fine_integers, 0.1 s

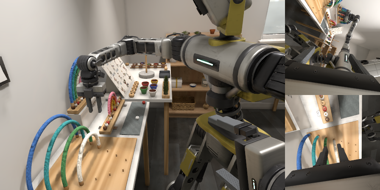R 433 -305 194, 0 0 -100, -88 47 0, 31. L 249 233 328, -9 -96 -25, 6 -26 96, 110. Base. Camera 488 456 587, -31 -85 -42, -93 37 -5
43350,-30475,19399,16098,-26961,19,3070,24872,23259,32828,18273,-34,-1276,11000,0,0,0

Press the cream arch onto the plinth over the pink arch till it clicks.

45733,-25900,19499,16129,-26989,15,3070,24863,23273,32857,18274,-19,-1294,11000,13,-2,4
